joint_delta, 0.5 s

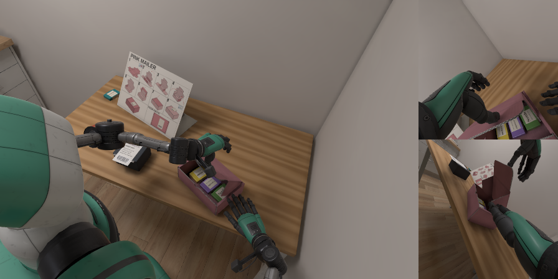R joints 12 63 -27 101 114 -44 -72, 443 -224 76, 21 30 -93, 37 86 36, 30, tips 55 104 74, 27 144 97, 5 154 102, -18 145 97, -40 123 85. L joints 59 15 -63 110 9 -97 65, 500 -42 251, 31 0 -95, -95 0 -31, 69, tips 15 -5 125, 21 -89 125, 4 -89 125, -12 -90 122, -27 -87 110. Torso joints 357. Base. Camera 73 -373 937, 50 45 -74, 71 -70 6

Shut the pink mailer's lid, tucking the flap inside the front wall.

R414548495585480613590501t500500500i501499500m499500500r500500500 L500500499501499500501502t500502500i500501500m500500500r500500500l499496499 B500500500
